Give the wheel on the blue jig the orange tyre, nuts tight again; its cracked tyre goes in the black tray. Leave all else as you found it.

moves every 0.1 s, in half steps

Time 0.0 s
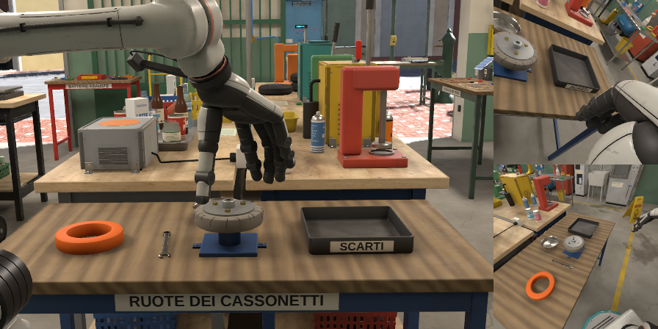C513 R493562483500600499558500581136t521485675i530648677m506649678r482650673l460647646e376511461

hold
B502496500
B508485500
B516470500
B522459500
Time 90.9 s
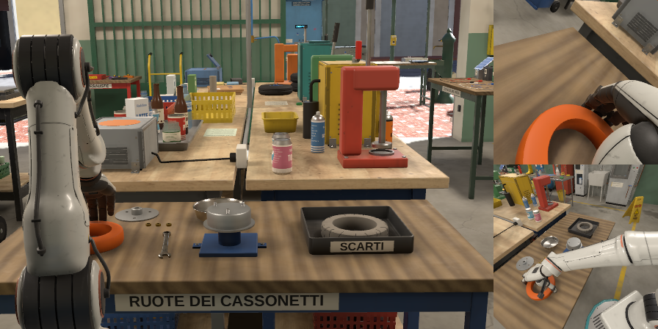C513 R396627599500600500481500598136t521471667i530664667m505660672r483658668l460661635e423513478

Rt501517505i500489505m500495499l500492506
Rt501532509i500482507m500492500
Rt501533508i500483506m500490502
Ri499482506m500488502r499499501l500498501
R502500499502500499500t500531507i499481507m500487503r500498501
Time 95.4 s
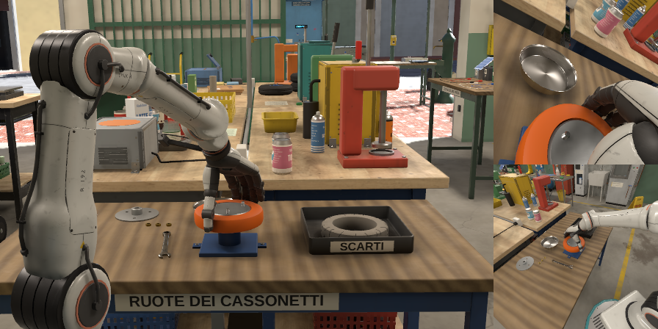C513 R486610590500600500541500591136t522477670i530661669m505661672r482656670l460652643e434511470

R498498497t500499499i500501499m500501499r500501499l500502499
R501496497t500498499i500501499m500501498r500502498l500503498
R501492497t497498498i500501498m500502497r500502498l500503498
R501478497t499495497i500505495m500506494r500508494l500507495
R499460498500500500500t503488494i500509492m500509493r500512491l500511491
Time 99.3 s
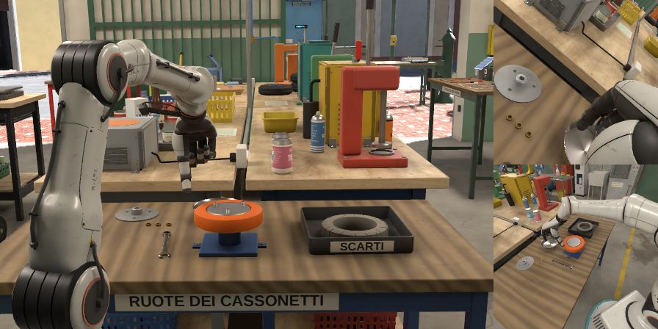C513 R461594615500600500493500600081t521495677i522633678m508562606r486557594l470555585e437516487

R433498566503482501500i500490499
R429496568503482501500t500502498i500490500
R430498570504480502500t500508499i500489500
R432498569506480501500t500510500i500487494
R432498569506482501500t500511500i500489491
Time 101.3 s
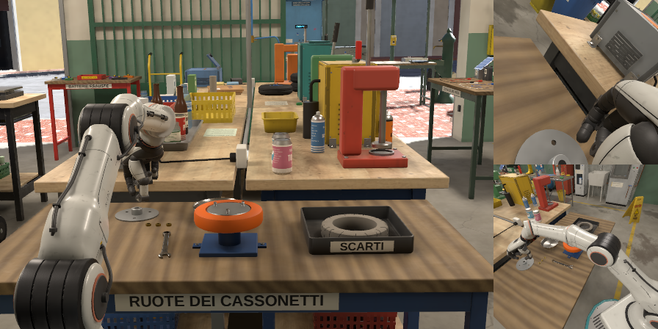C513 R419619659498600504454496589024t523534655i524598656m508561605r486557594l469556585e432545526

R501528494500496500500
R501540494
R500540496500498500500
R500532496
R501522497
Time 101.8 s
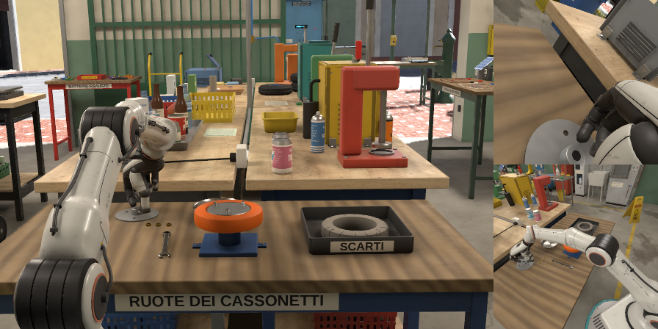C513 R419629658498600503452496588024t524534655i524598656m508561605r486557594l469556585e433547528

R501510497
hold
hold
hold
hold
Rt501505500i500497501
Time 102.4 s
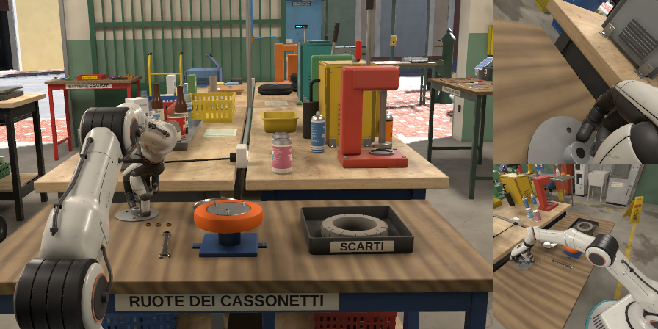C513 R419630658498600504452496588024t524535655i524598656m508561605r486557594l469556585e433547528

Rt501507500i500495501
Ri500495500
Ri501494500
Ri501494500
Ri500499500
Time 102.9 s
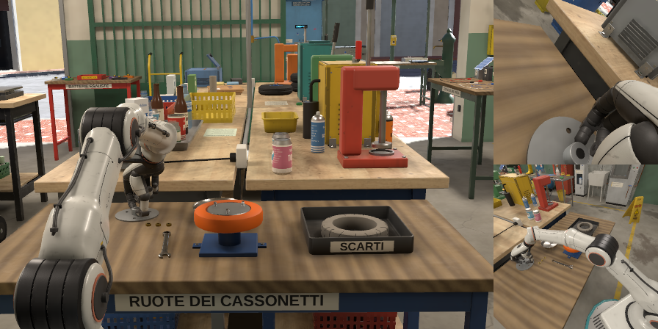C513 R419630658498600504452496588014t525541655i525591658m508561605r486557594l469556585e433547528

R501498497t500502500
Rt500501499i501495498r500500499l501500499
Rt501507497i502489496m500500496r500500496l501500496
Rt501512494i503484493
Rm500500495r500500496l501501496
Rt501515495i502485494m500500495r500500496l501501496
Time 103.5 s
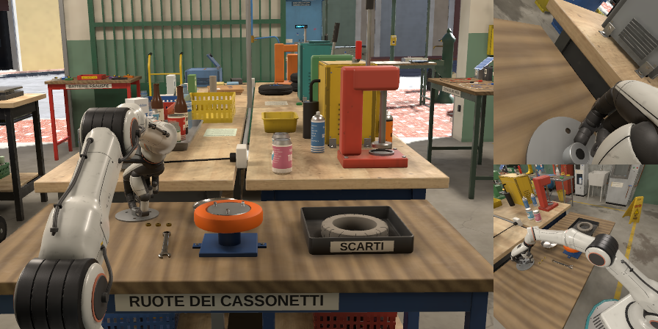C513 R419630658498600503452496588012t525542654i525589656m509561600r486557589l470556580e433547528

Rr500500496
Rm501500496r500501496l501501497
Rm501500496r500501496l500501497
R501494497
R501476497t502515494m500500496r500501496l500501497
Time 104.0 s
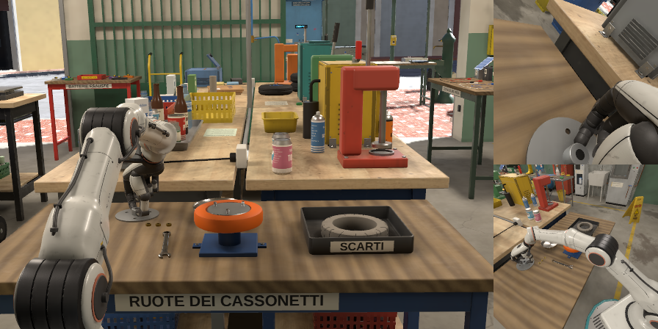C513 R419630658498600503452496588012t524542655i525588657m510562594r486558584l470558576e433547528

R501450497m500501496l500501497
R502416499
R502394496m500502498r499502498l500501498
R510384486
R525388472
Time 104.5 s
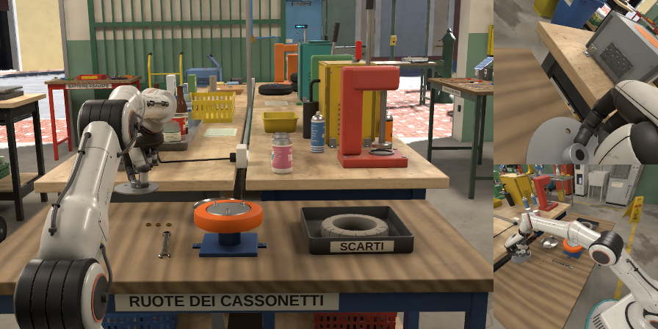C513 R421606657498600504452496588013t524542655i525588657m509564590r486560580l469559572e433543525

R551420446500500500500m500501499r500502499
R575452424
R588478411500502500500
R590490410
R591498408
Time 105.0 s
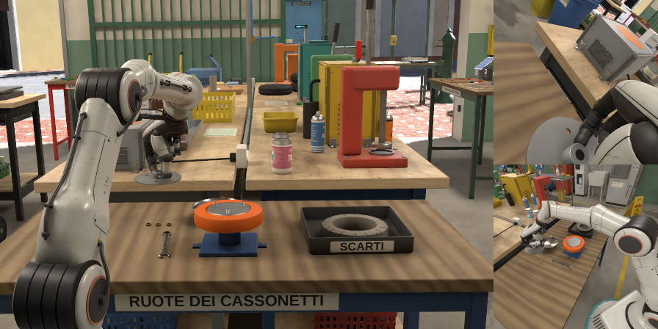C513 R439598639498600505453494588013t524542655i525588657m509564589r486561579l469559572e438527507

R592498409497502499500
R588498411
R588498411
R589498409
R591496408496502500500
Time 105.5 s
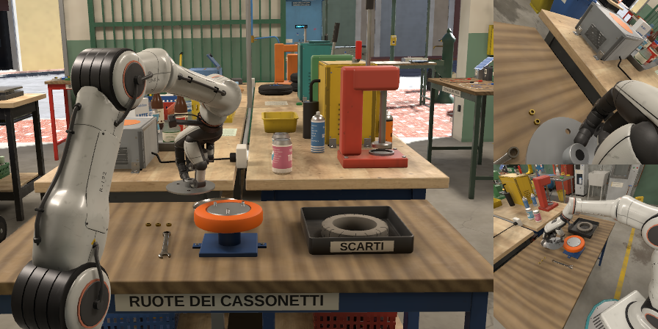C513 R463598615498600506454494589013t524542655i525588657m509564589r486561579l469559572e443518491

R590496410
R588498411
R581500418497500499500
R568500431
R545510455
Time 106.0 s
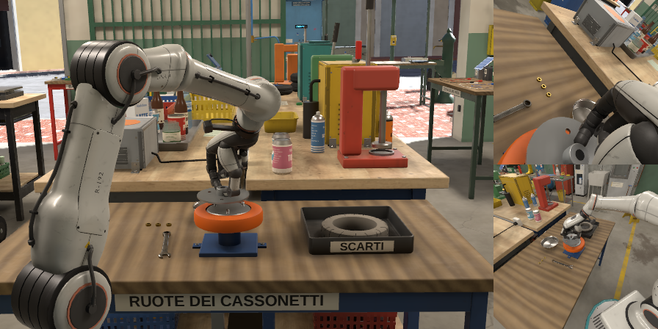C513 R486598592498600505455494589013t524542655i525588657m509564589r486561579l469559572e446515481

R526518474
R510514489
hold
hold
R501496497
hold
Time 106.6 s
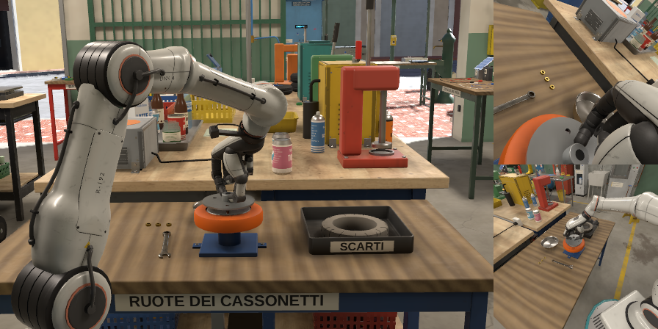C513 R488601590498600504455496589013t524542655i525588657m509564589r486561579l469559572e447515481

R501500497
R499504498
R499506498
R499506498
R501506497
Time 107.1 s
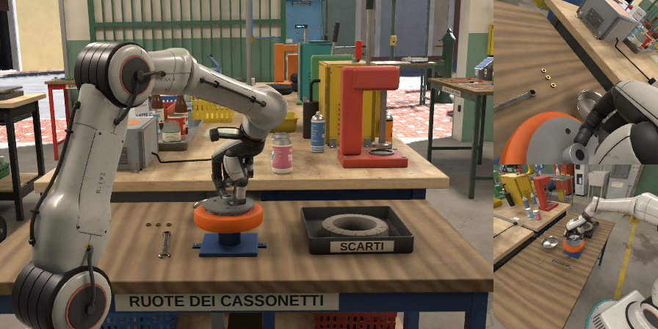C513 R489603590498600504455496589013t524542655i525588657m509564589r486561579l469559572e447516481

R501508497
R499506498
R499504498
R499500498
hold
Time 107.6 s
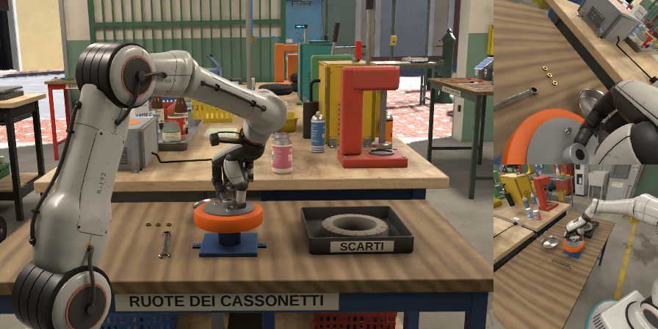C513 R488605590498600504455496589013t524542655i525588657m509564589r486561579l469559572e447516482

hold
R501500497t502511496i502490496
Rt501503499i501497499
R501498497t500499500i500501500
R499496498t500498500
Rt499498500i499502500
R499492498t500498500i500502500
R501478497t499496500i499506499m500499503r500499502l500499502
R497460499500502500500i500504499m500498509r500496505l500498505
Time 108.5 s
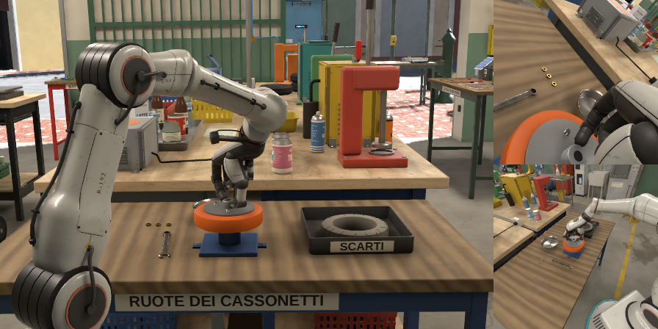C513 R489603590498600504455496589019t524538655i524593657m509564589r486561580l469559572e447516481

R480448510500506500500t500499500m500497511r500497509l501496506
R459446526500510500500t500502500m499498510r500499506l501498507
R433464547500516500500m499500507r500499503
R413488564500522500500m500501505r500500503l500500504
R401500572500524500500
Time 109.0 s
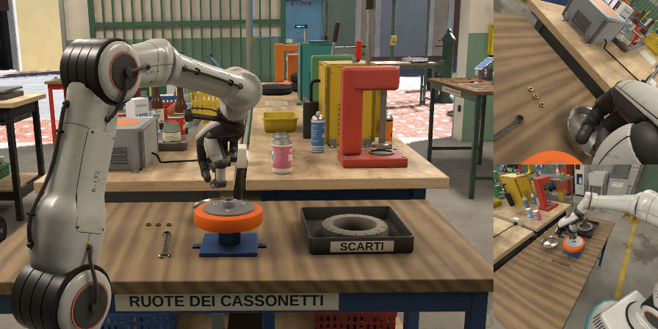C513 R475594600498600503467496594019t524538655i524595656m509562603r486557588l469556581e441514480

R398498574502524499500m500500502r500500503l501500503
R399498573503526498500r500500503
R399500573503526498500r500500503l501500502
R401504572503524501500
R401516572503524501500
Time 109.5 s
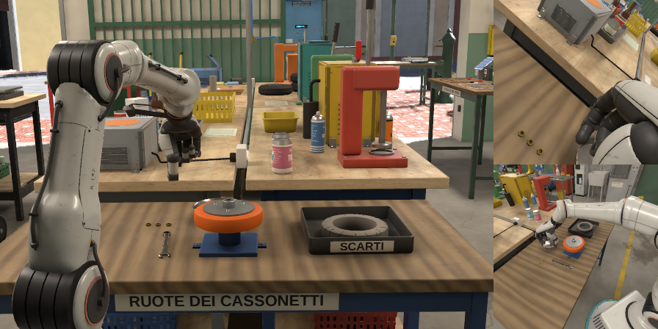C513 R448594620500600503490497599018t524539655i524595656m509562605r486558593l470556584e434515487

R418548561504520500500
R438580544504516500500
R465600524
R488600507503504501500
R499590498
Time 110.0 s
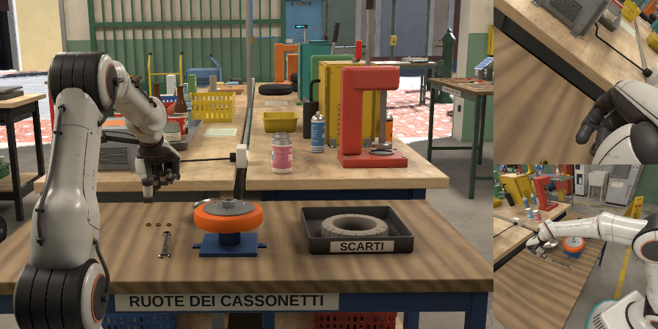C513 R434615631500600503502497600018t524539655i524595656m509562605r486558593l470556585e430520498

R501570497
R501552494
R502536496
hold
R501504497
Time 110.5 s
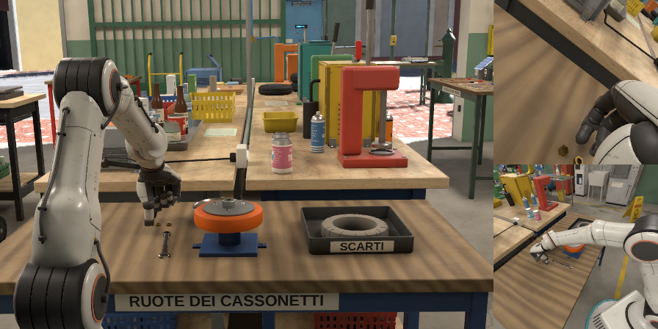C513 R434627631500600504502496600018t524539655i524595656m509562605r486558593l470556585e431522501

hold
hold
R494500501t501502500i500497500
R489500505t500504500i500495500
R484502505
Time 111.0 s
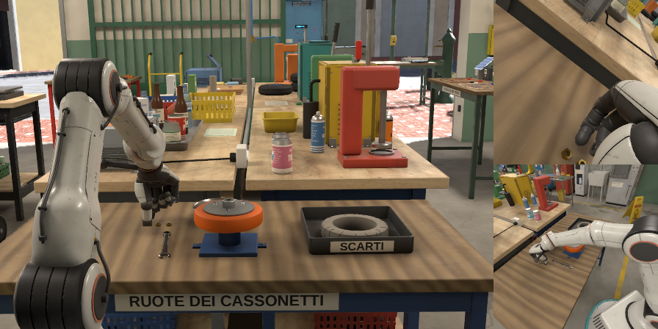C513 R433628632500600504502496600016t524540655i524593657m509562605r486558593l470556585e430523502

R486504504t500503500i500495500
R492510503i501495500
R496514500t501502500i501495500
R497514499500498500500t500503500
R499512498t500503500
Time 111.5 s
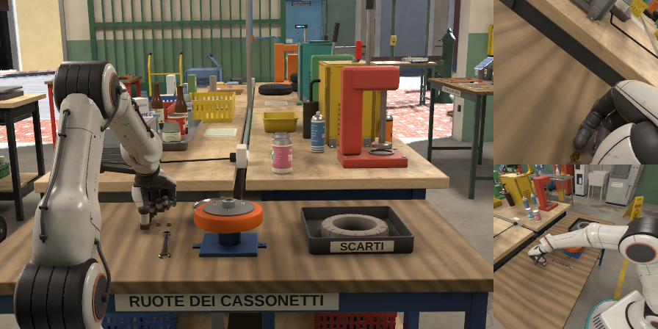C513 R431631633500600504502496600008t524545655i525586657m509562605r486558593l470556585e430524504

R501506497502500499500t500500499
Rt500503498i500495498m500500499r500500499l500500499
Rt501508496i501490495m500500496r500500496l500500496
Rt501513495i502486494m500500495l501500496
R501498497t501508498i501491497m500500495r500500496l501501496
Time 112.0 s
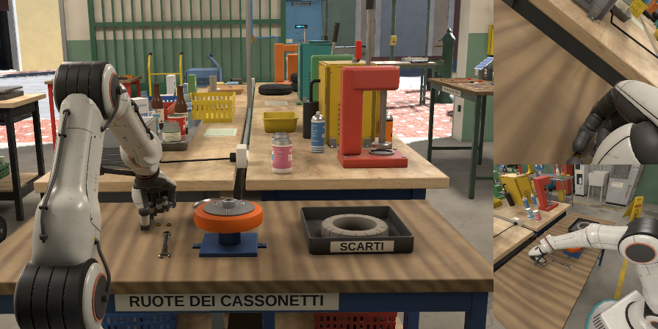C513 R431632633501600505502495600000t525550652i526580654m509562601r486557589l470556581e430524504

R501492497t501504499i501496499m500500495r500500496l501501496
R501490497t500500501i500500501m500500496r499500496
R501490497m500500496r499501496l501501497
Rt500502500i500498500m500500496r500501496l500501497
Ri500497500m500500496r500501496l500501497
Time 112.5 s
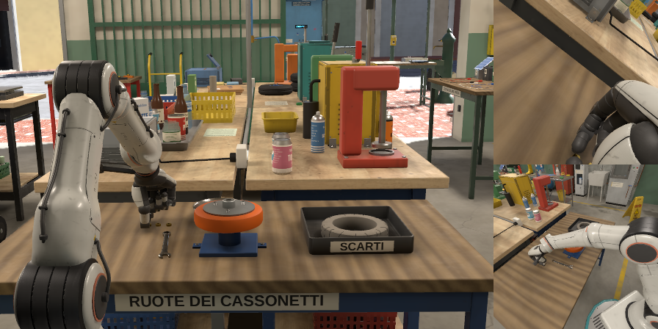C513 R431631633501600505502495600000t525550653i526580656m509562594r486558583l470558576e430524504

Rm500501497r500501497l500501497
Rt500503500m500502498r499502498
Ri501497499
R501496497
R501480497t500504499i501496499
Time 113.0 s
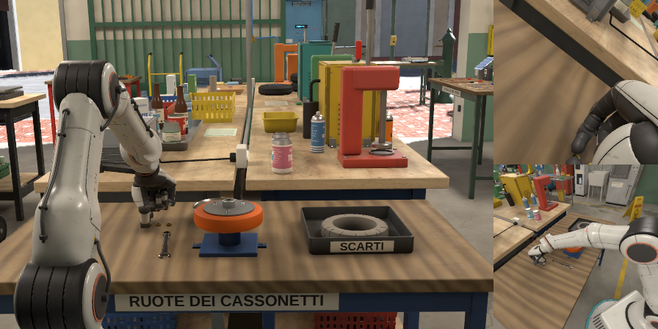C513 R431630633501600504502496600000t525550654i527579656m509563591r486560581l469559574e430524503

R501458497i500496498
R501430497
R501408497
R502386496
R511382488498496501500
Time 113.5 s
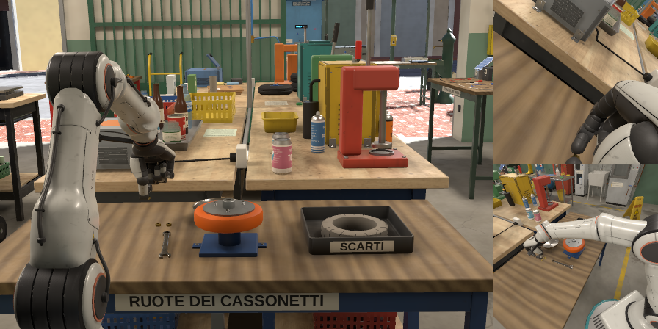C513 R431608633501600505502495600000t524550655i526579656m509563591r486560581l469559574e429520497

R537398469498490501500
R565420450500484500500
R587454431500480500500
R598482422498476501500
R603498419498476501500
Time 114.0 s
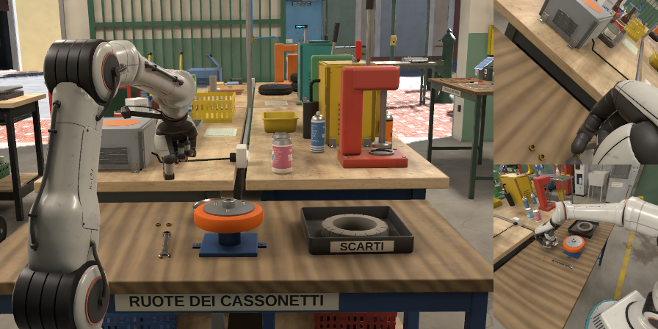C513 R451594617500600505485495599000t524550655i526579656m509564591r486560581l469559574e434515484

R602500422498476501500
R603500419498476501500
R601502420498476501500
R590512429497480499500
R570522446497484499500
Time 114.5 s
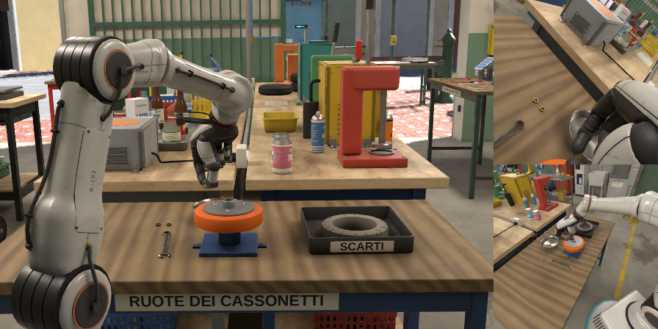C513 R476595598499600506465494593000t524550655i526579656m509564591r486560581l469559574e440513478

R543534466497490499500
R518538484
R504526495
R501508497497500499500
hold
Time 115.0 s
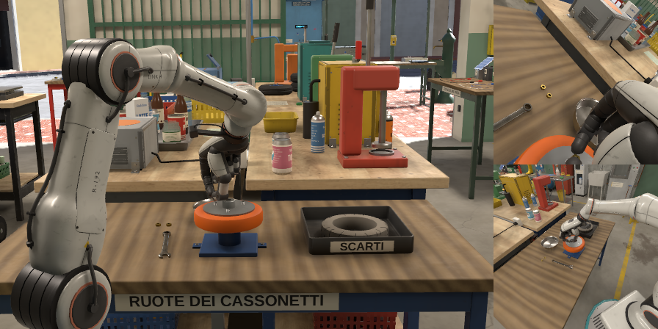C513 R480601595499600504462495592000t524550655i526579656m509564591r486560581l469559574e443514480

hold
R497502499
R494506499
R496510498
R499508498
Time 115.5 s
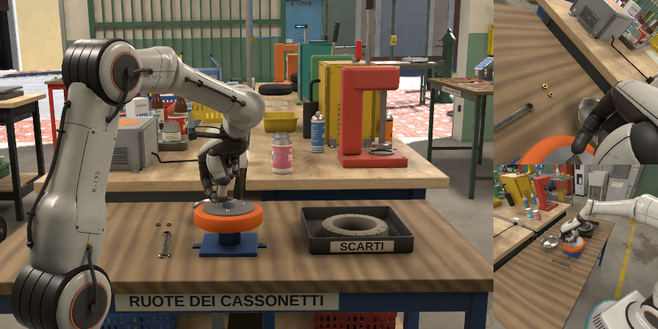C513 R479603595499600504462496592000t524550655i526579656m509564591r486560581l469559574e443514480

R501506497
R501504497500504500500
R501504497500526500500
R499502498500552500500
R499500498500558500500
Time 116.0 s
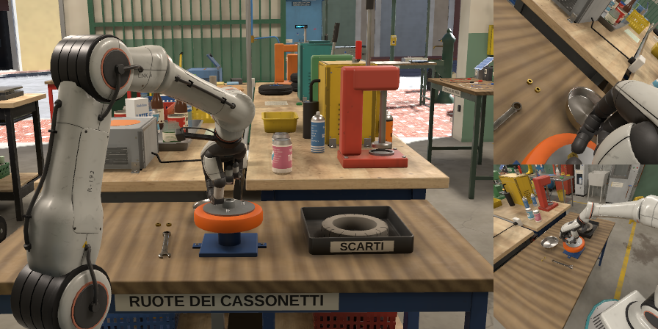C513 R479604595499600504486496599000t524550655i526579656m509564591r486560581l469559574e440513476

R499500498500552500500
R499502498501546497500
R499502498501542497500
R499500498501540497500
R499500498499540498500
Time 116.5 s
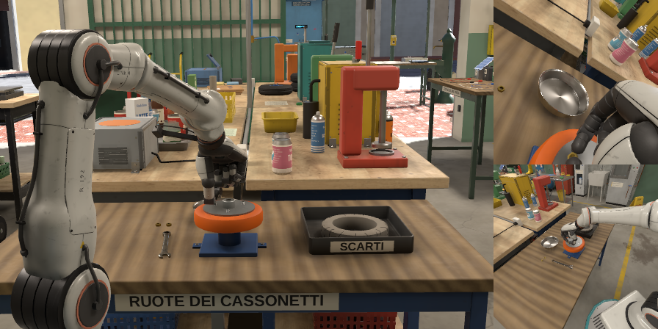C513 R480604595501600504528496596000t525550655i526579656m509564591r486560581l469559574e434511470

R500500500499538498500
R500500500499538498500
R499500498499540498500
R501500497499540498500
R502500499501542497500
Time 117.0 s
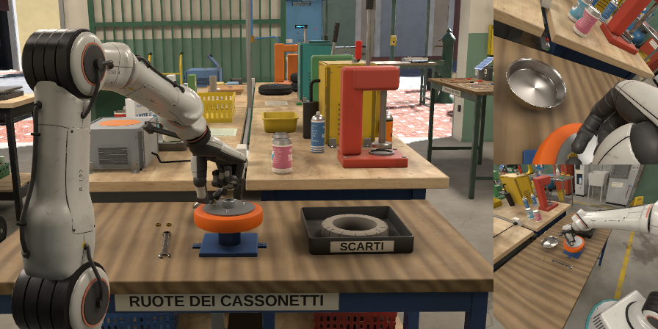C513 R480604595502600503561496579000t525550655i526579656m509564591r486560581l469559574e432511469

R500500500499546498500
R500500500499558498500
R502500499499564498500
R502500499499540498500
R502500499499514498500
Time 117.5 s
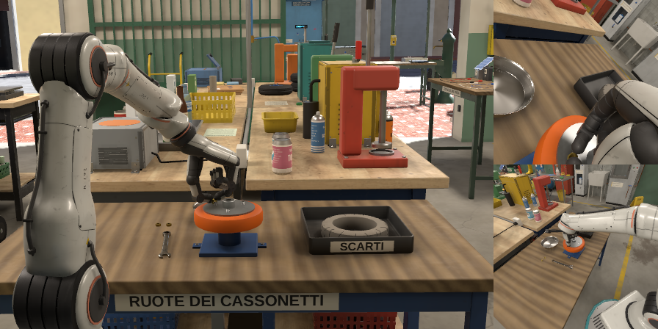C513 R480604595503600503588496547000t524550655i526579656m509564591r486560581l469559574e431512476

hold
hold
R499496498
R499494498
hold
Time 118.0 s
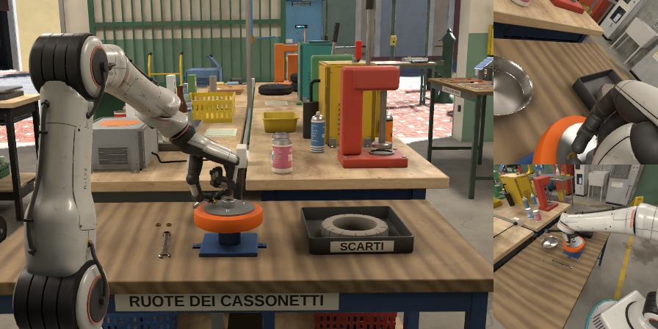C513 R480603596504600502589496546000t524550655i526579656m509564591r486560581l469559574e431512477

hold
R501498497
hold
R501496497500498500500
R501488497500488500500
R501482497500474500500
R502486496500458500500
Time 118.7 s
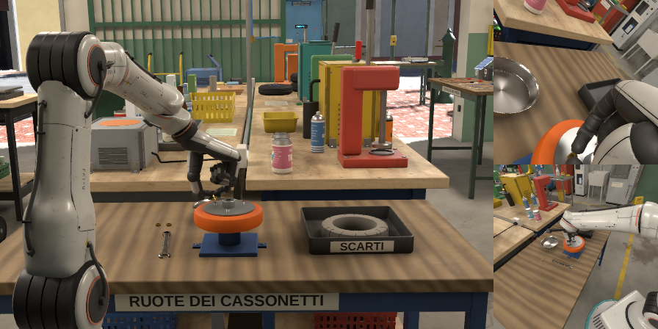C513 R480601596504600502584496555000t524550655i526579656m509564591r486560581l469559574e431511474

R502496496501446502500
R502500496501448502500
R501498497503452501500
R501498497503456501500
R503496498503458501500
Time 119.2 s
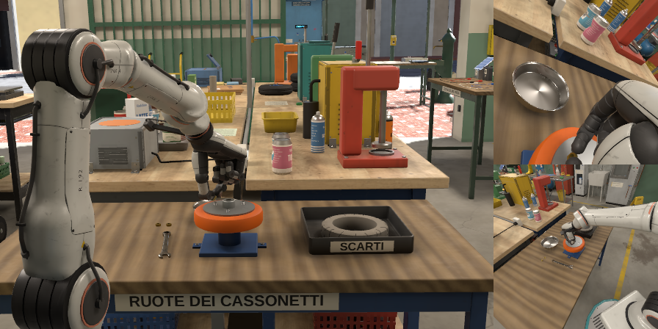C513 R480601595503600503547496588000t524550655i526579656m509564591r486560581l469559574e432511469

R502498499501460502500
R501500497501460502500
R501500497502460503500
R502498499502458503500
R502498499501456502500
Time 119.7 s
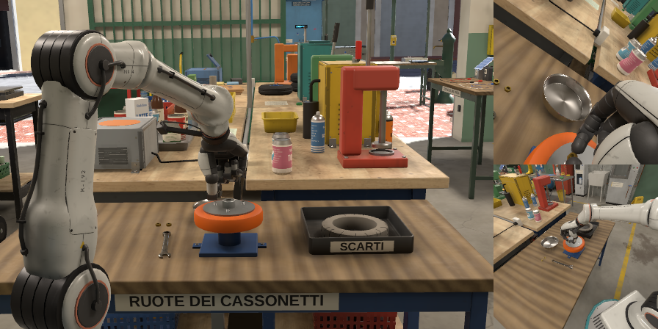C513 R480601595501600503510496599000t524550655i526579656m509564591r486560581l469559574e435511471

R502500499501452502500t501505498i501497500
R502498499502448503500
R500500500502452503500
R499500498501460502500
R500500496499470503500t500504498i500496498
